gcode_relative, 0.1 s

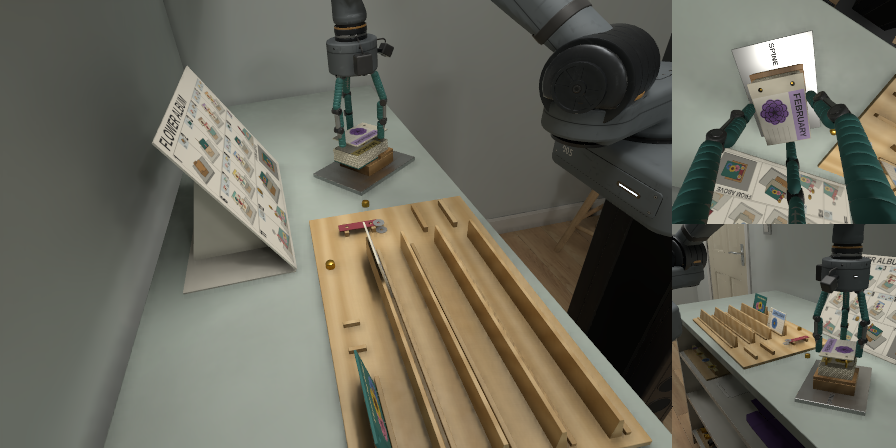R 444 -329 97, 0 0 -100, -92 38 0, 87. Camera 606 514 461, -9 -81 -58, -98 17 -9

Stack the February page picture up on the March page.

G91 G1 X0.0 Y-0.1 Z-3.8 A0.0 B0.0 C0.0 S76.4
